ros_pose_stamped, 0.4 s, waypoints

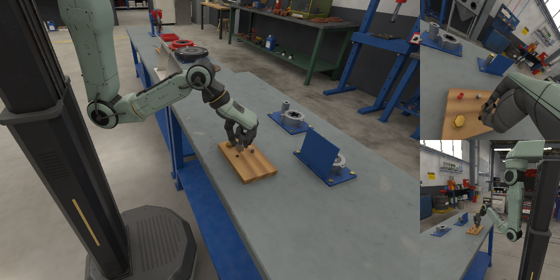R 423 -184 75, 2 -1 -100, 82 -57 2, 8, tips 19 37 148, 21 74 149, 8 54 76, -14 51 67. Base. Camera 112 -688 518, 30 75 -60, 93 -36 1
pose: {position: {x: 0.4227, y: -0.1838, z: 0.0751}, orientation: {x: 0.885, y: 0.465, z: 0.007, w: 0.009}}
gripper: {position: 0.0083}
thumb: {thumb_x: 0.0193, thumb_y: 0.0365, thumb_z: 0.1479}
index: {index_x: 0.0210, index_y: 0.0738, index_z: 0.1494}
middle: {middle_x: 0.0082, middle_y: 0.0541, middle_z: 0.0762}
ring: {ring_x: -0.0137, ring_y: 0.0507, ring_z: 0.0675}
base: {forward: 0.0000, left: 0.0000, turn_left: 0.000}

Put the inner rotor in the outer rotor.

pose: {position: {x: 0.4934, y: -0.1570, z: 0.1207}, orientation: {x: 0.889, y: 0.443, z: 0.079, w: 0.085}}
gripper: {position: 0.0000}
thumb: {thumb_x: 0.0205, thumb_y: 0.0495, thumb_z: 0.1441}
index: {index_x: 0.0229, index_y: 0.0606, index_z: 0.1454}
middle: {middle_x: 0.0082, middle_y: 0.0541, middle_z: 0.0760}
ring: {ring_x: -0.0137, ring_y: 0.0514, ring_z: 0.0669}
base: {forward: 0.0001, left: 0.0000, turn_left: 0.000}
